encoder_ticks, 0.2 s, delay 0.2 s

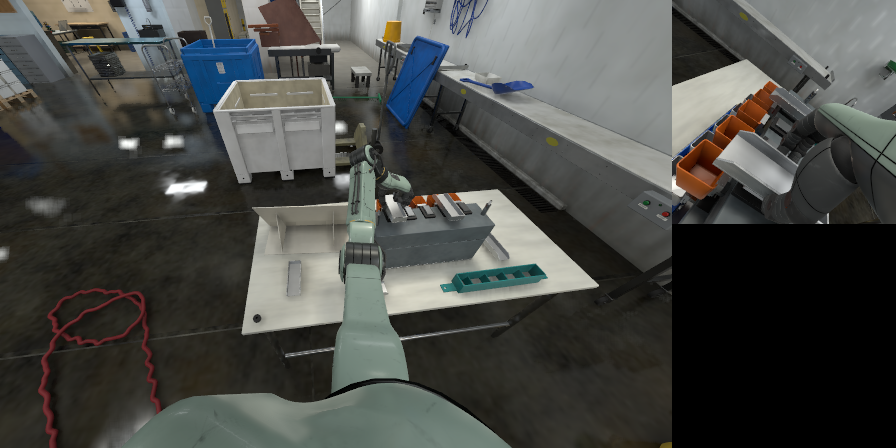R joints -32 57 56 -42 -98 65, 782 277 304, 7 -7 -100, 70 -71 10, 51, tips 20 21 149, 30 91 150, 8 90 150, -14 52 67. Torso joints 659. Base. Head 37 45. Camera 96 49 881, 57 42 -71, 60 -80 0
1684,2697,2682,1571,929,2791,51,20,21,149,30,91,150,8,90,150,-14,52,67,659,0,0,2048,2465,2561

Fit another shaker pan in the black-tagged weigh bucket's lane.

1683,2694,2675,1572,935,2797,36,21,39,146,30,82,149,8,80,148,-14,52,67,659,0,0,2048,2465,2561
